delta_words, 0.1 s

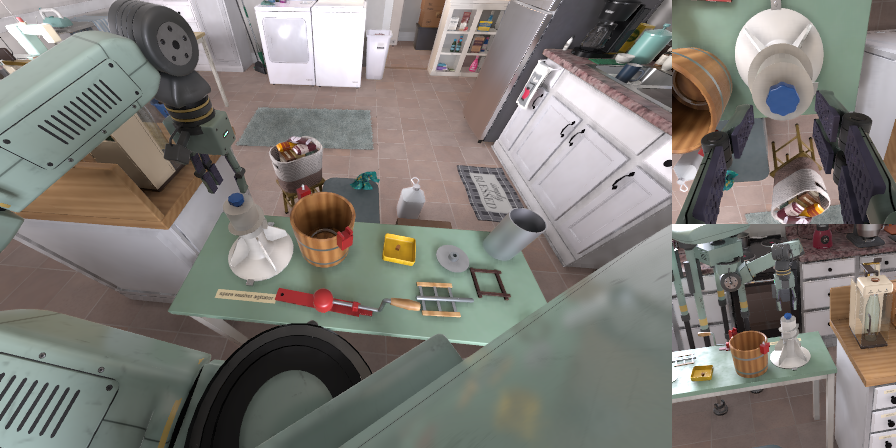R -232 319 369, -3 100 5, -99 -4 15, 52. Base. Camera 1219, 0 78 63, 100 0 0

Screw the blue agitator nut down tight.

R right 4 up 22 near 7 tipaway 6 ccw 7 tipleft 2 B500500500
